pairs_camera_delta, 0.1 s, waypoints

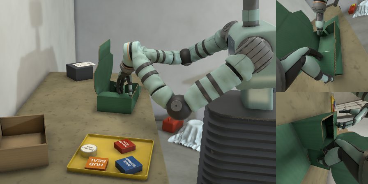R -104 -25 1524, -62 70 37, -18 32 -93, 0, tips 12 32 104, 18 42 105, 4 41 103. L -53 2 1317, 6 98 20, 56 14 -82, 63, tips 12 -1 105, 18 -78 105, 4 -76 106. Base. Camera 537, 4 -94 -34

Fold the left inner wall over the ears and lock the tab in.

R: position x=+0 y=+4 z=-1 rotation rx=-0.1 ry=-0.1 rz=-0.4 thumb thumb_x=+2 thumb_y=+25 thumb_z=-11 index index_x=-2 index_y=-18 index_z=-9 middle middle_x=+0 middle_y=-5 middle_z=-3 | L: position x=-6 y=+3 z=-3 rotation rx=-0.1 ry=+8.5 rz=+3.0 grip=+2 thumb thumb_x=+0 thumb_y=+0 thumb_z=+0 index index_x=+0 index_y=+0 index_z=+0 middle middle_x=+0 middle_y=-4 middle_z=+0 | base forward=+0 left=+0 turn_left=+0.0
